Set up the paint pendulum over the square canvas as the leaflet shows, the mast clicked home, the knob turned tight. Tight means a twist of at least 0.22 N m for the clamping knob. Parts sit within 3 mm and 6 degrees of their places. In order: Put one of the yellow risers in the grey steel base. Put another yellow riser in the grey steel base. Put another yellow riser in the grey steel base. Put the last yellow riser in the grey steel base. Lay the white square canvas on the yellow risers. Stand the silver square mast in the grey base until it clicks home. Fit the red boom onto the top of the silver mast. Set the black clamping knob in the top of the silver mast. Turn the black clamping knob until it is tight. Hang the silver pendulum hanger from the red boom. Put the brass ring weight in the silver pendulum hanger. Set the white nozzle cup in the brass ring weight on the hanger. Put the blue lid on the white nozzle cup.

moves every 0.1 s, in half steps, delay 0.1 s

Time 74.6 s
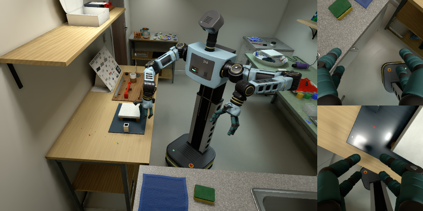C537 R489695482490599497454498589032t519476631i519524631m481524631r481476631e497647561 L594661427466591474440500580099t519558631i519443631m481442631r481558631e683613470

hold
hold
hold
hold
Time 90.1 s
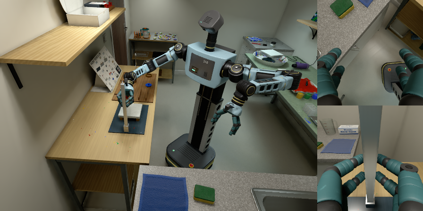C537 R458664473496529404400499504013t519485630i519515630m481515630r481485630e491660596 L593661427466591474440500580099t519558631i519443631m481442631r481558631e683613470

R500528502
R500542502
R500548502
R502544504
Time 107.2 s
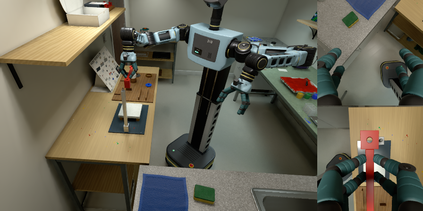C537 R463624485499597474400500505007t519488629i519511629m481511629r481488630e490598566 L593627427466591474440500580099t519558631i519443631m481442631r481558631e683579470

R462518501
R476522502
R488522503
hold
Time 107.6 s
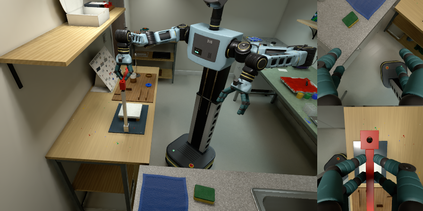C537 R458628484499597474400500505007t519488629i519511629m481511629r481488630e490597565 L593627427466591474440500580099t519558631i519443631m481442631r481558631e683579470

hold
hold
hold
R502502506
R504506506
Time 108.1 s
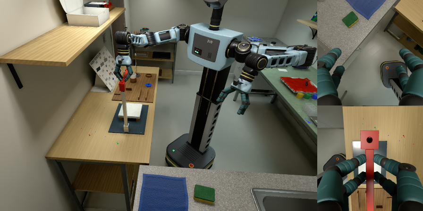C537 R458629484498597474400499505007t519488629i519511629m481511629r481488630e490598565 L593627427466591474440500580099t519558631i519443631m481442631r481558631e683579470

R504510506
R502512504
R502510504
R500508504
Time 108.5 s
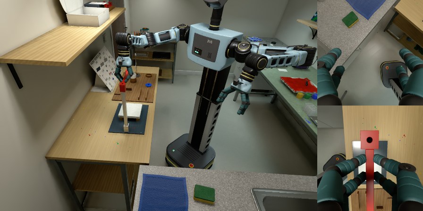C537 R458631484498597474400500505007t519488629i519511629m481511629r481488630e490599566 L593627427466591474440500580099t519558631i519443631m481442631r481558631e683579470

R502508504
R500506504
hold
hold
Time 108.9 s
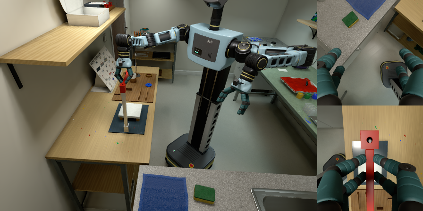C537 R458632484498597474400500505007t519488629i519511629m481511629r481488630e490600566 L593627427466591474440500580099t519558631i519443631m481442631r481558631e683579470

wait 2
R502504504
R502510504
R500518506
R500524506t500520490m500465474
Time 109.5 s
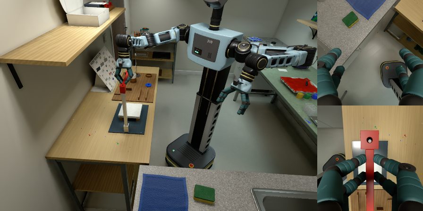C537 R458633484498597474400499505007t519488629i519511629m481511629r481488630e490601566 L593627427466591474440500580099t519558631i519443631m481442631r481558631e683579470

R500524504
R500524504
R500522504
R500520504
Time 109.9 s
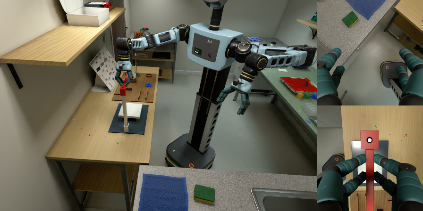C537 R458637484498597474400500505007t519488629i519511629m481511629r481488630e490603567 L593627427466591474440500580099t519558631i519443631m481442631r481558631e683579470

R502518504
R500512504
R500508504
hold
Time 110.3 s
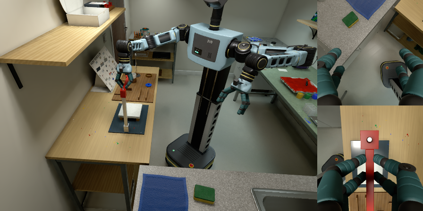C537 R458640484498597474400500505007t519488629i519511629m481511629r481488630e490604567 L593627427466591474440500580099t519558631i519443631m481442631r481558631e683579470

hold
Rt500515493i500473484m500472482r500527484
Rt500505498i500490496m500490495r500510496
Rt500499500i500501500m500501500r500499500
Rt500497500i500503500m500503500r500497500
Rt500495500i500505500m500505500r500495500
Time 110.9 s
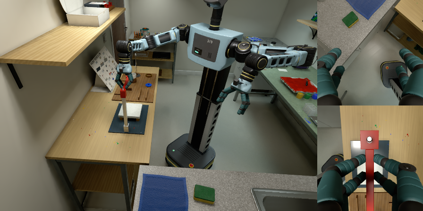C537 R458641484498597474400500505011t519486630i519513630m481513630r481486630e490604567 L593627427466591474440500580099t519558631i519443631m481442631r481558631e683580470

Rt500492501i500509501m500509501r500492501
Rt500492501i500509501r500492501
Rt500495501i500506501
R502496506
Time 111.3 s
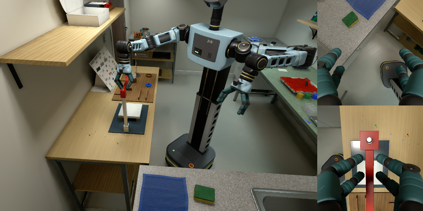C537 R458641484498597474400500505027t519478630i519521630m481521630r481479631e490604567 L593627427466591474440500580099t519558631i519443631m481442631r481558631e683580470

R502486506r500499500
R502470506498500500500
R507442511494500502500
R514420521491500507500m500501500e486490525
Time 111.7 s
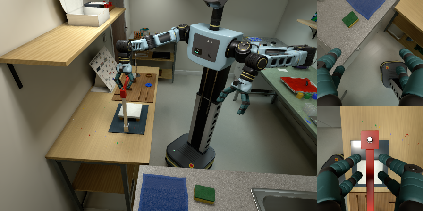C537 R458638485498596474400499505029t519477631i519522631m481522631r481477631e490603568 L593627427466591474440500580099t519558631i519443631m481442631r481558631e683580470

R529420540481500516500e475514564
R543436557472500522500
R550454568466500527500
R552464568466500527500t500497500i500504500m500503500r500497500
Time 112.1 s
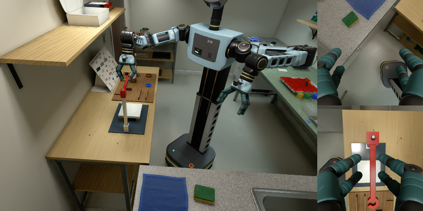C537 R463626490489592463401491505029t519477631i519522631m481523631r481477631e485607581 L593627427466591475440500580099t519558631i519443631m481442631r481558631e683579470

R545474556474498520500
R533484539481498516500
R520492520
hold
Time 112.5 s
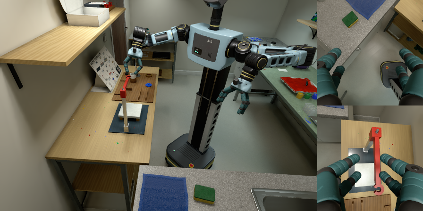C537 R469622498479584450402480507035t519474631i519526631m481525631r481475631e484610594 L593627427466591474440500580099t519558631i519443631m481442631r481558631e683580470

hold
hold
hold
hold
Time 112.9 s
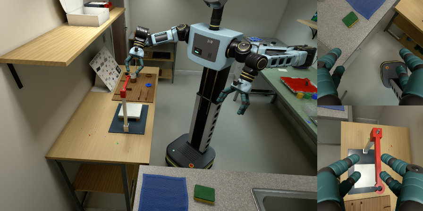C537 R469622498478583449402479507036t519474631i519526631m481526631r481474631e484610595 L593627427466591474440500580099t519558631i519443631m481442631r481558631e683580470

B499496496
B497486486
B493471471
B489457458
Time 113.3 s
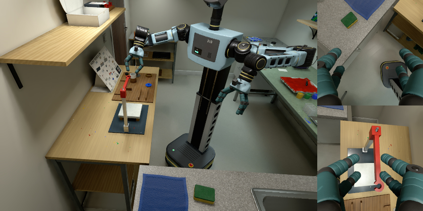C537 R467622503477584450403479510036t519474631i519526631m481526631r481474631e482610605 L589628429465591476442500581099t519558631i519443631m481442631r481558631e676580472

R490500523 B486448449
B485445445
B486446446
B488453454
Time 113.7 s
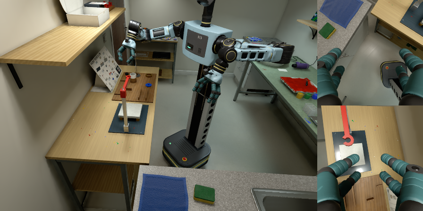C537 R447622548470583453405480524036t519474631i519526631m481526631r481474631e480610644 L557626456463591480455501589099t519558631i519443631m481442631r481558631e651579483

B491465465
B494480479
hold
hold
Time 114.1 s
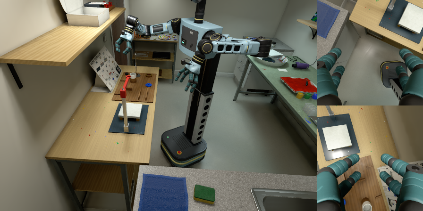C537 R441622574466583456408480532036t519474631i519526631m481526631r481474631e481610661 L542626472461591484463501593099t519558631i519443631m481442631r481558631e640579489

hold
hold
hold
hold
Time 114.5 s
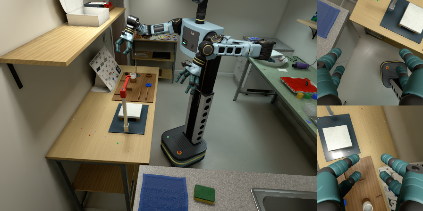C537 R442622570466584457408479532036t519474631i519526631m481526631r481474631e481610661 L543627469461591484463500593099t519558631i519443631m481442631r481558631e641580488

hold
hold
hold
B500500499
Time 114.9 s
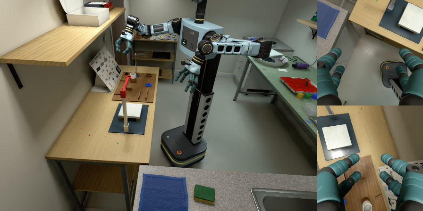C537 R442622572466583456408479532036t519474631i519526631m481526631r481474631e481610661 L543627471461591484463501593099t519558631i519443631m481442631r481558631e640580488

B498496491
B495490475
B492483457
B489478444
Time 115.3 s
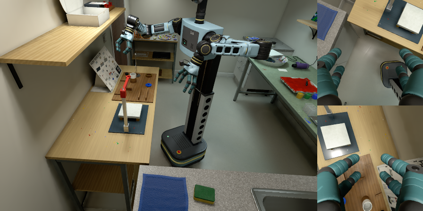C537 R441622579464584459409479536036t519474631i519526631m481526631r481474631e485610672 L537628474460591486467500594099t519558631i519443631m481442631r481558631e633580489

B488475438
B488476440
B490480450
B493487466
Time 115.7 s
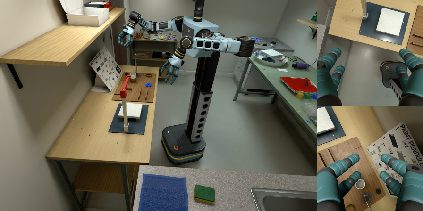C537 R439622619458583465417480552036t519474631i519526631m481526631r481474631e498610699 L515626499459591492484501599099t519558631i519443631m481442631r481558631e613579494

B497495485
hold
hold
hold
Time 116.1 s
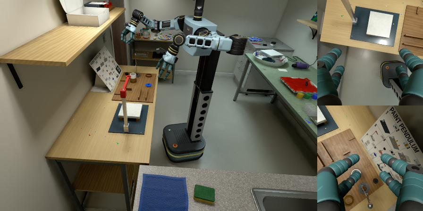C537 R440622627456583467419479555036t519474631i519526631m481526631r481474631e501610703 L512627503458591495488500599099t519558631i519443631m481442631r481558631e610580495

hold
hold
hold
hold
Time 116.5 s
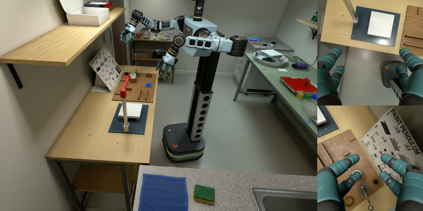C537 R440622627456583467419479555036t519474631i519526631m481526631r481474631e501610703 L511627503458591495488500599099t519558631i519443631m481442631r481558631e611579495

hold
hold
R502504500 L502504500
R502514504e500516500 L502514504e498516498
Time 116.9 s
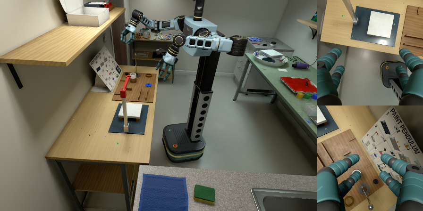C537 R440622626456583467419479555036t519474631i519526631m481526631r481474631e501610703 L511627503458591495488500599099t519558631i519443631m481442631r481558631e611580495

R502532506e500534500 L504530504e498534498
R502552504e500550500 L502550504e498548498
R502564502e502558500 L502562502e498556498
R502562500e502556500 L502562502e498554498
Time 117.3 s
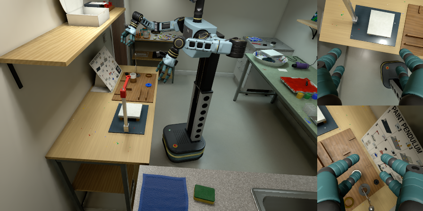C537 R440628627456583467419479555036t519474631i519526631m481526631r481474631e501617703 L511633503458591495488500599099t519558631i519443631m481442631r481558631e611585495

R502552502e500550500 L502552502e498550498
R502546502e500548500 L502548502e498550500
R504548504e498552500 L502548502e498552500
R502550504e498554498 L502548502e498558498
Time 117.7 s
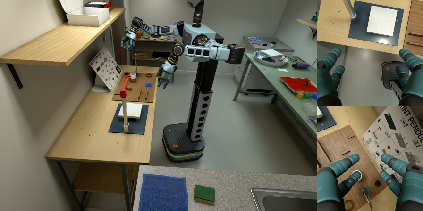C537 R440637626456583467419479555036t519474631i519526631m481526631r481474631e501625703 L511642503458591495488500599099t519558631i519443631m481442631r481558631e611593495

R502542502e496552496 L502540502e498560498
L502526502
R502510502
L502502502
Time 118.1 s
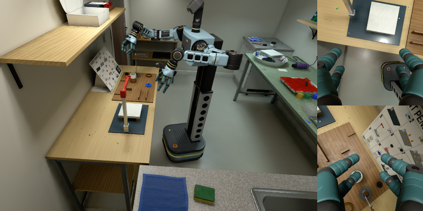C537 R440643626456583467419479555036t519474631i519526631m481526631r481474631e501631703 L511648503458591495488500599099t519558631i519443631m481442631r481558631e611601495

hold
hold
hold
hold
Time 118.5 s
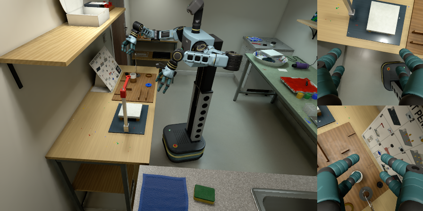C537 R440643627456583467419479555036t519474631i519526631m481526631r481474631e501631703 L511648503458591495488500599099t519558631i519443631m481442631r481558631e611601495

R501510508502500498500
R497522516504498496500
R495546535509498489500
R490568549513496485500
R485588565516496479500
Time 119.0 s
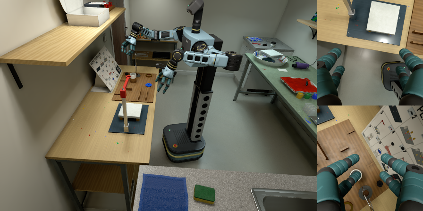C537 R439647629459586469418480554036t519474631i519526631m481526631r481474631e502632704 L511648503458591495488500599099t519558631i519443631m481442631r481558631e611601495

R482602574518496476500
R483610580520494474500
R483614580522494474500
R483614580522494474500
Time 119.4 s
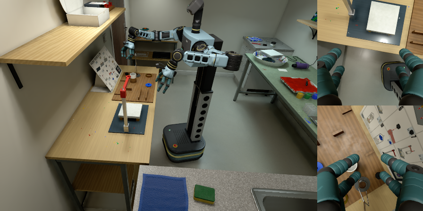C537 R436664641472593477414486550036t519474631i519526631m481526631r481474631e504634706 L511648503458591495488500599099t519558631i519443631m481442631r481558631e611601495

R483612580522494474500
R483614580522494474500
R481612580522494476500
R482606576522496476500
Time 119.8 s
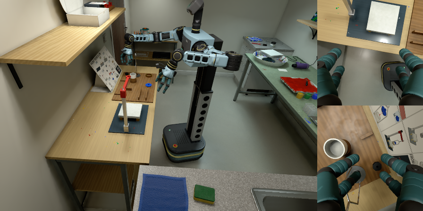C537 R433683654487598488411494545036t519474631i519526631m481526631r481474631e503637704 L511648503458591495488500599099t519558631i519443631m481442631r481558631e611601495

R486596567520496480500
R490574553517496485500
R495552539511498489500
R498528522
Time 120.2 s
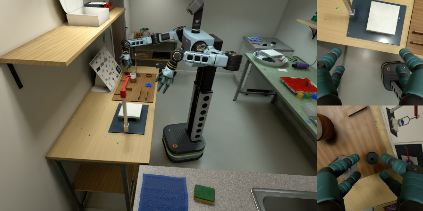C537 R431698664498600498409499543036t519474631i519526631m481526631r481474631e501638698 L511648503458591495488500599099t519558631i519443631m481442631r481558631e611601495

hold
hold
hold
hold
hold
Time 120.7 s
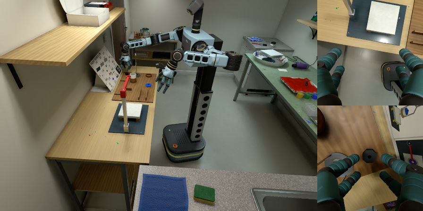C537 R430700666500600500409500543036t519474631i519526631m481526631r481474631e500638697 L511648503458591495488500599099t519558631i519443631m481442631r481558631e611601495

hold
R500498500
hold
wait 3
Re496488500
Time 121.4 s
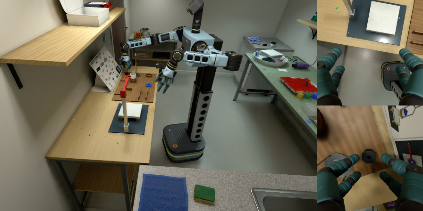C537 R430700666500600500410500543036t519474631i519526631m481526631r481474631e500638697 L511648503458591495488500599099t519558631i519443631m481442631r481558631e611601495

R502500500e490472503
Re486458505
Re484448505
Re486450503
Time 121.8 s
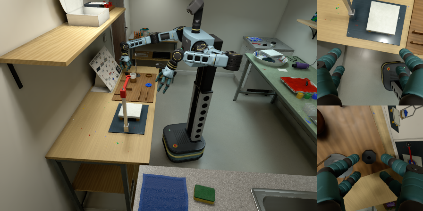C537 R430700666500600500409500542036t519474631i519526631m481526631r481474631e499633698 L511648503458591495488500599099t519558631i519443631m481442631r481558631e611601495

R502498504500500500500e486448499
Re486450495
Re487446491
Re489452489
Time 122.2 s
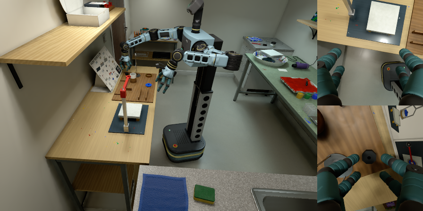C537 R430700666500600500409500542036t519474631i519526631m481526631r481474631e497624698 L511648503458591495488500599099t519558631i519443631m481442631r481558631e611601495

hold
hold
hold
hold
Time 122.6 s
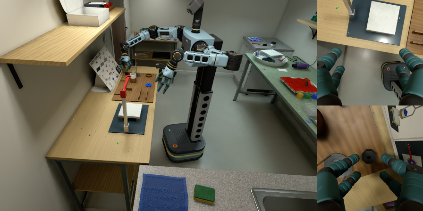C537 R430700666500600500409500542036t519474631i519526631m481526631r481474631e496620697 L511648503458591495488500599099t519558631i519443631m481442631r481558631e611600495

hold
R504512502
R506528501
R508550501
R506564501
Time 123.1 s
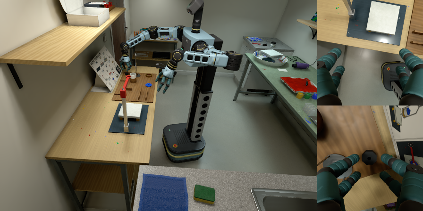C537 R430704666500600500409500542036t519474631i519526631m481526631r481474631e496622696 L511648503458591495488500599099t519558631i519443631m481442631r481558631e611600495

R504564502
R504554504
R504534502
hold
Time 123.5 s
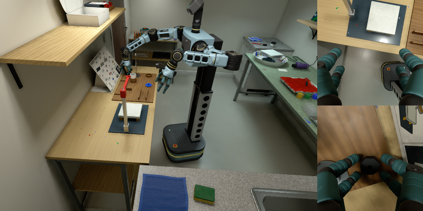C537 R431713666500600500409500542036t519474631i519526631m481526631r481474631e496627693 L511648503458591495488500599099t519558631i519443631m481442631r481558631e611600495

hold
Rt500505500i500495500m500495500r500506500
Rt500511500i500489500m500489500r500512500
Rt500511500i500489500m500489500
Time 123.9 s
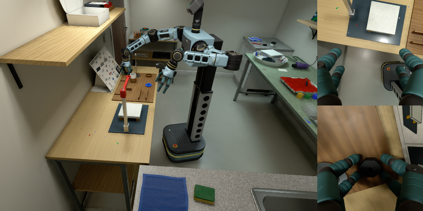C537 R431714666500600500409500542028t519478631i519523631m481522631r481478631e496627693 L511648503458591495488500599099t519558631i519443631m481442631r481558631e611600495

Rt500502499i500497499m500496499r500504499
Rt500510496i500483494m500483494r500517493
Rt500519491i500470484m500470484r500530484
Rt500520491i500470484m500470484r500530484
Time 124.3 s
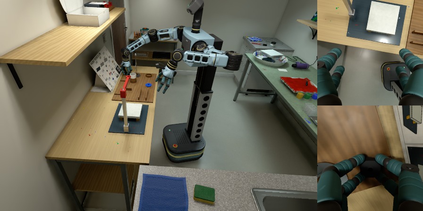C537 R431714666500600500409500542012t519486629i519514629m481514630r481486630e496627693 L511648503458591495488500599099t519558631i519443631m481442631r481558631e611600495

Rt500516493i500475487m500475487r500526486
Ri500475487m500475486r500526486
Rt499516493i500474486m500474486r500527485
Ri500473485m500473485
Rt499517492i500472484m500472484r500528484
Rr500529483
Rt500518491i500471483m500471483
Ri500470483r500530482
R502492502t499519490i500469481m500470481r500531481
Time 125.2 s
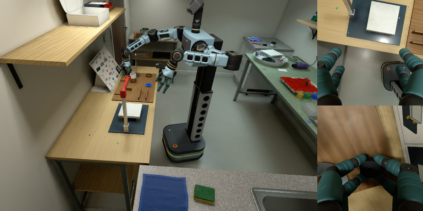C537 R431714666500600500409500542010t519487629i519513629m481513630r481487630e496627693 L511648503458591495488500599099t519558631i519443631m481442631r481558631e611600495

R502480502m500469481r500532480
R502452502t499520490i500468480m500469480
R502422502m500468480r500533479
R502392502i500467479m500467479
